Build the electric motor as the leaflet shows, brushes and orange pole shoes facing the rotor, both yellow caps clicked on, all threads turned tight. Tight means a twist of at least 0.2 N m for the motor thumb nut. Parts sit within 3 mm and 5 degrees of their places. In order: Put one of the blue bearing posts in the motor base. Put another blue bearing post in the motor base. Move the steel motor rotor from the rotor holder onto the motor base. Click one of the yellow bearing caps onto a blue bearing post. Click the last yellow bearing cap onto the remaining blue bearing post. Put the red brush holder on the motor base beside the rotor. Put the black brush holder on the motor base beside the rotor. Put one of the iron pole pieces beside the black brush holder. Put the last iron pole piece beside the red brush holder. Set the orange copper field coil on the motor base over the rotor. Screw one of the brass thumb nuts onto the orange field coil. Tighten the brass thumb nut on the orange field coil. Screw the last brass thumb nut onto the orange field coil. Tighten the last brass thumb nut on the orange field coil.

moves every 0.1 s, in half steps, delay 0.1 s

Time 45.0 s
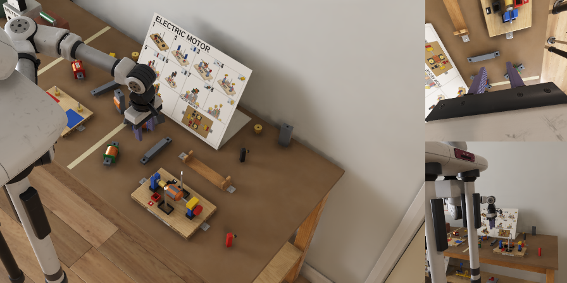C551 R462832524500600500437500422043e378766554

B505519500
B503513500
B502507500
hold
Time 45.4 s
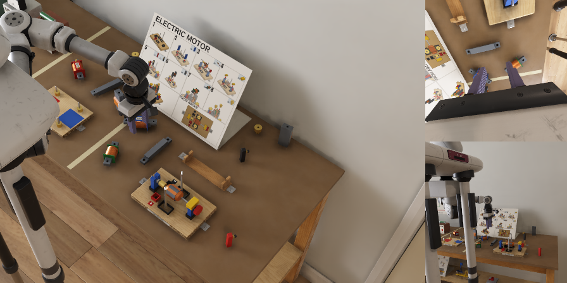C551 R457832530500600500437500422043e373766561

hold
hold
hold
hold
R492500525502506500500
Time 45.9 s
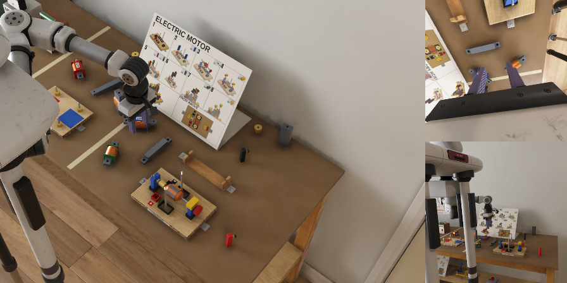C551 R457832530500600500437500422043e373766561

R483500556504514500500
R470500591504524500500
R462500614506530499500
R457500628508534501500
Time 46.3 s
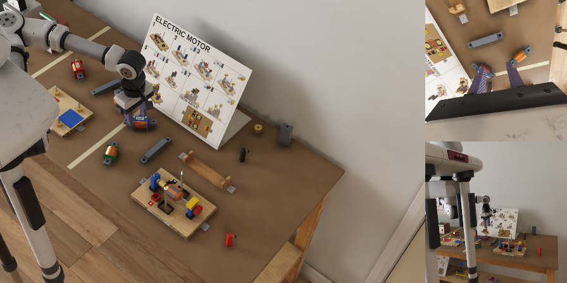C551 R455832538501600501433501426043e366767560

R457500630508534501500
R457500630508534501500
R457498632508534501500
R457498632508536501500
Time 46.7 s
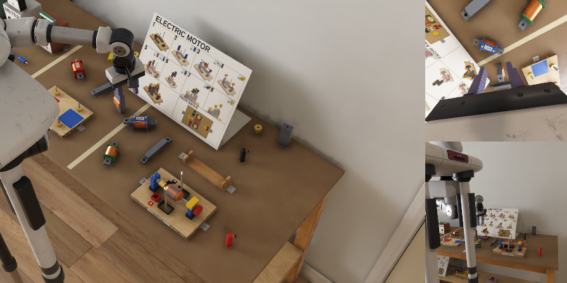C551 R445832566501600506416504447043e354768555

R457500630508536503500
R457500630508534503500
R457500630508534503500
R457500632510534503500
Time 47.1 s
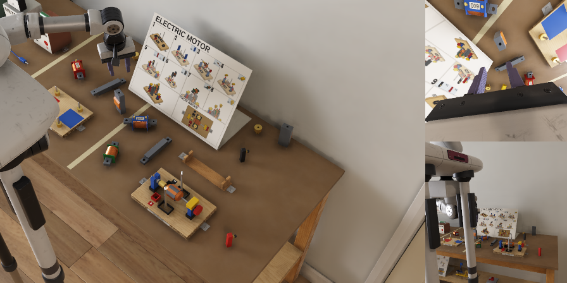C551 R435832593502599510405505469043e351769554

R459502632510534503500
R459508630510534505500
R461520628508534505500
R464540623508530505500
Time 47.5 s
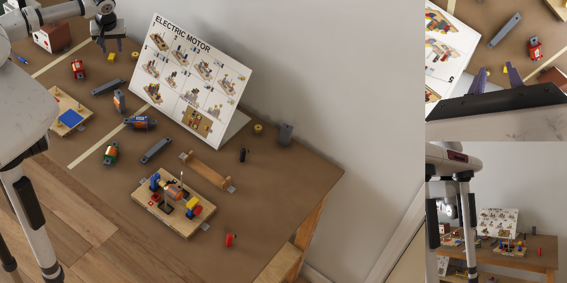C551 R426832619503599516400504493043e353771555

R470560615508526505500
R480584592506520503500
R490598567506514501500
R497590538504508502500
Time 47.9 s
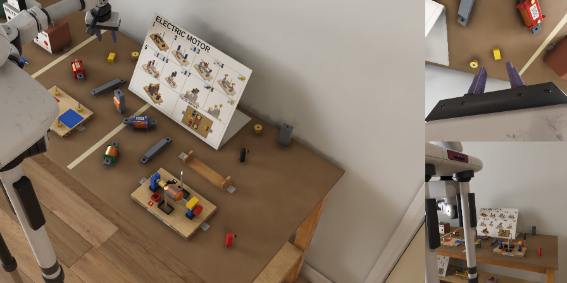C551 R419841640503598519401501510043e363779560

R502568518
R504538506
hold
hold
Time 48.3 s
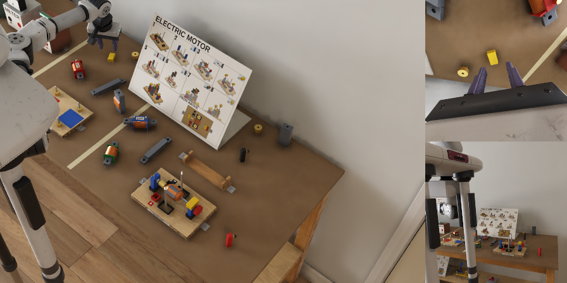C551 R418858647503598520401500515043e368786561

hold
R502500500
hold
R502500500
R502500500
hold
R502500500
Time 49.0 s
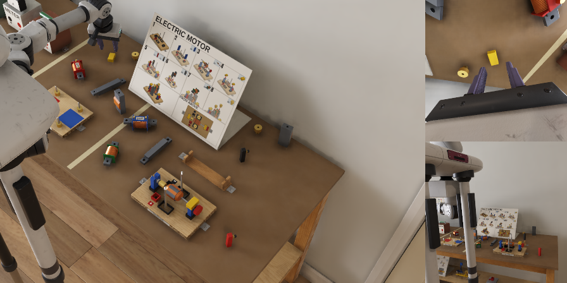C551 R418858647503598520401500515043e368786561

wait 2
R502516498
R506530496
R506542497
R506540499
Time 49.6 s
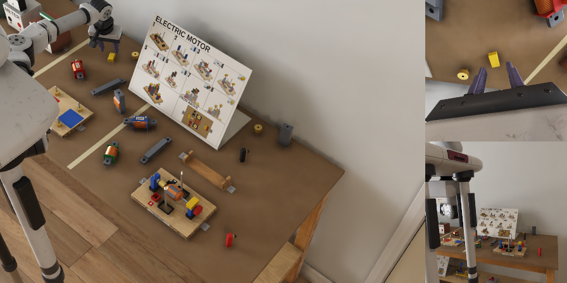C551 R419861647503598520401500515043e369788561

R502538502
R500530504
R498518504
hold
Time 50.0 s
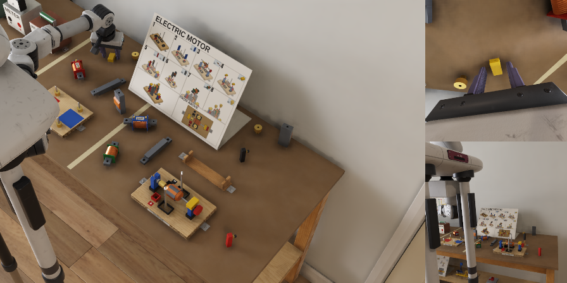C551 R420869647503598520401500515043e371792561

hold
R500500500500498498460
R500500500500498498460
R500500500500500500460
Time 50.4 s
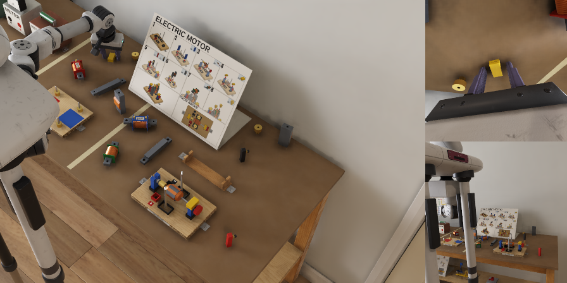C551 R420870647503598520401500514043e371792561

hold
R500500500500500500469
R500500500
R500496500
R500484498
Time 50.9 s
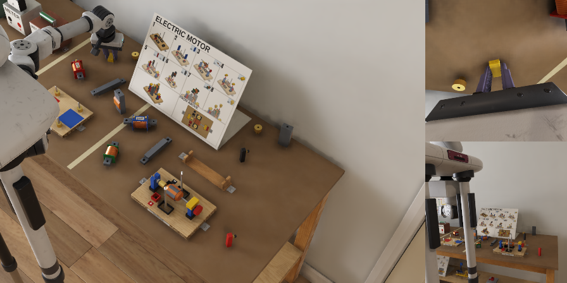C551 R420870647503598520401500514020e371792561

R499470494
R499464492e484488497
R497466492
R500480496
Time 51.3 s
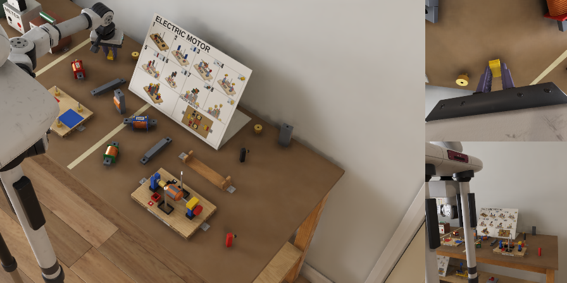C551 R420865646503598521401500514020e369790561

hold
hold
hold
R499476494
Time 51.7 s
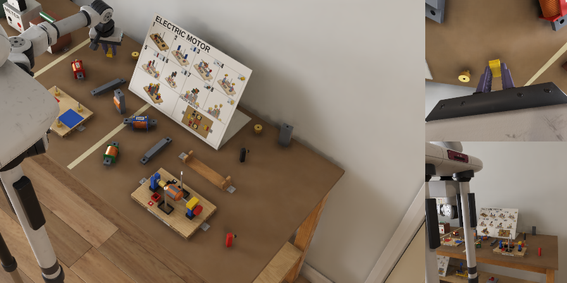C551 R419862646503598520401500514020e368789561

R499448486500498500500
R503420466500490498500
R513410441496478496500
R523422414494464497500
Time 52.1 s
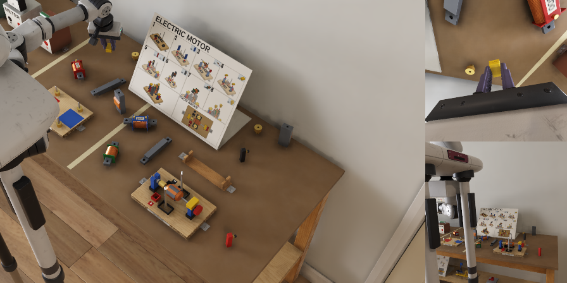C551 R420851641503598521400501510020e364784560

R533444393490452495500
R540468380489442493500
R544484376487436493500
R543496374488436495500
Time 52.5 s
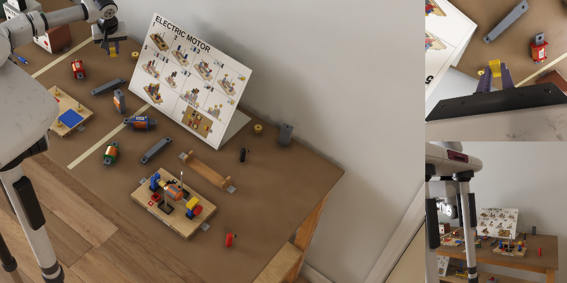C551 R427840620501599516403505475020e356776557

R545500374490436497500
R545502372490434497500e504500502
R545502372490434497500e512504505
R545502372490434499500e519508508
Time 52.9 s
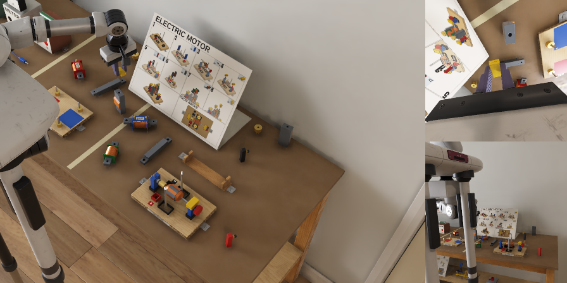C551 R436840594498600509425504434020e354774556

R547500374492434501500
R547500374492434501500
R545502374492434503500
R545502374492434503500
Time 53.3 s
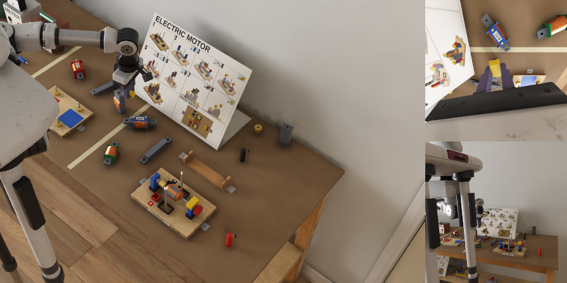C551 R446840569494600502462500408020e359774558

R545500374494434504500
R545500374494434504500
R545500374495434506500
R545500374495434506500
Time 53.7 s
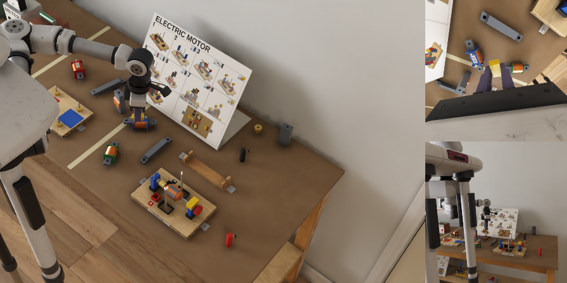C551 R455840544492600496507496400020e370774562

R545500374497434508500e589508512
R543502374497434508500
R544506376497436510500
R540514378497438510500
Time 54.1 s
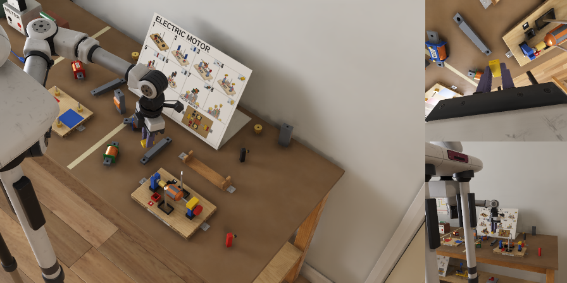C551 R465840518489599489551496414020e388775564

R537522388497444510500
R523532418499460508500
R510536453498478504500
R500524482
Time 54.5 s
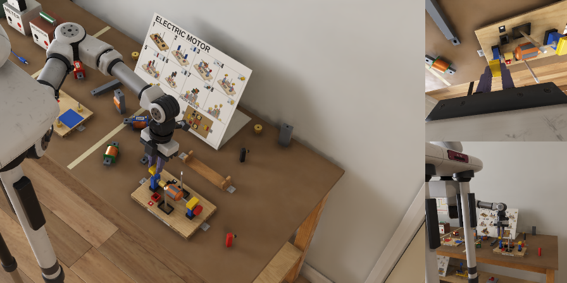C551 R471845498486598484576500435020e408777563

R500508496500496500500
hold
R500500502500500500500
hold
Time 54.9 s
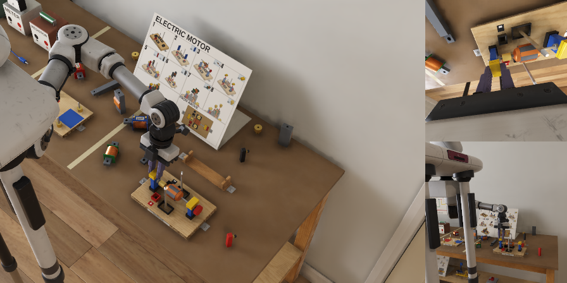C551 R471847497487598484578500437020e410779563

R500500500
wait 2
R500502502
R498506502
R498506502
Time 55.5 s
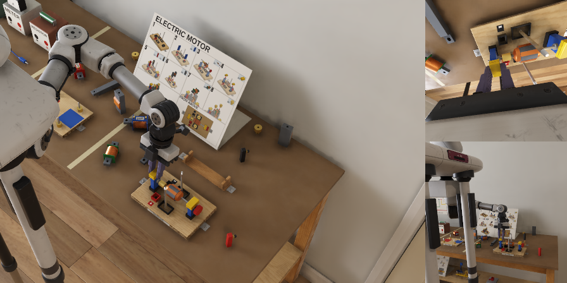C551 R471847497487598483578500437020e409779563

R498506502
R500508502
R500510502
R500510500
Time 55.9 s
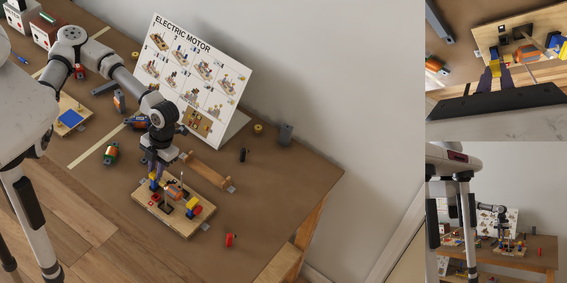C551 R471849498487598483578500437020e409780563

R500510500
hold
hold
hold
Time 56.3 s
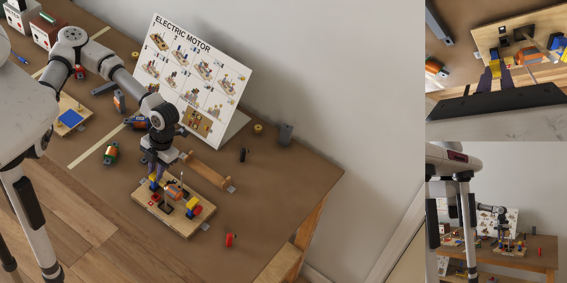C551 R471851498487598483578500437020e409781563

hold
hold
hold
R498500498
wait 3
R500502500
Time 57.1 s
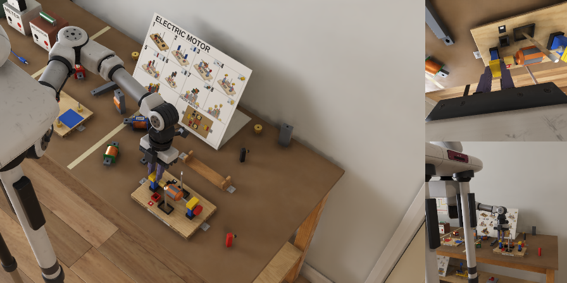C551 R471851498487598483578500437020e409780563

R500506500
R500510500
R500512500
R500518500
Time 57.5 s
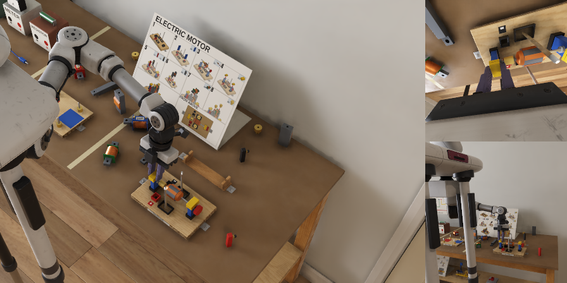C551 R471851498487598483578500437020e409781563

R500522500
hold
R500522500
hold
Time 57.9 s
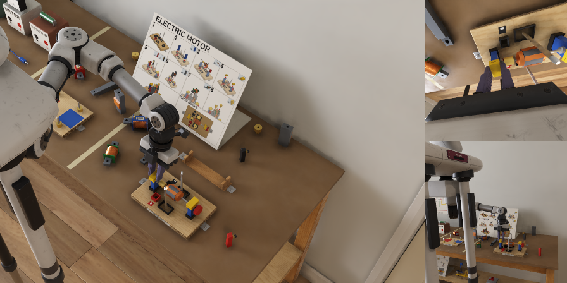C551 R471851498487598483578500437020e409781563

hold
R498512500
R498506500500500500510
R500504500500500500508
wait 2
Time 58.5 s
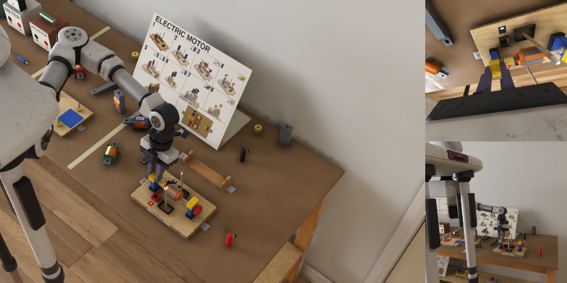C551 R471851498487598483578500437020e409781563

R500496500
R502476498e500496500
R507456493502502498508
R532446473502510496500
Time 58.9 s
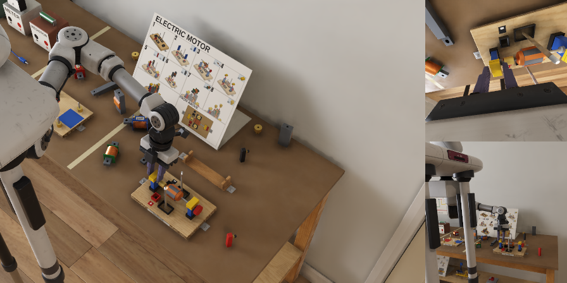C551 R471851498487598483578500437028e409781563

R558448451503518494500
R580466431503526492500
R590486422505528490500
R594498420505530490500
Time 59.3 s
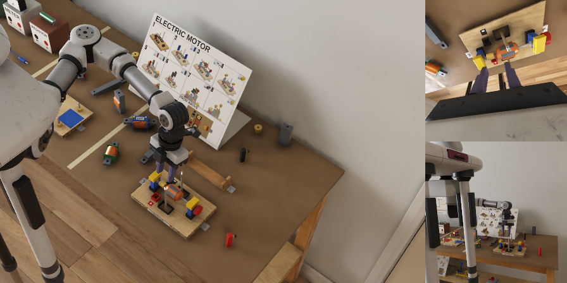C551 R481840489489598487570498429036e423776559

R596500420505530490500
R596500420505530490500e606502427
R596500420505530490500e600502419
R594500420507530491500e593500414
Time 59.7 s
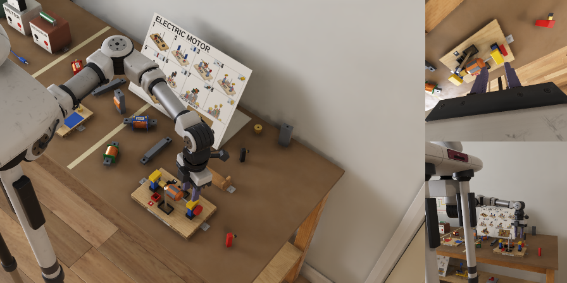C551 R498840475493599491556497417036e447775546

R594500420507528491500e585498410
R590512424507528491500
R581526433505526492500
R554536455503518494500
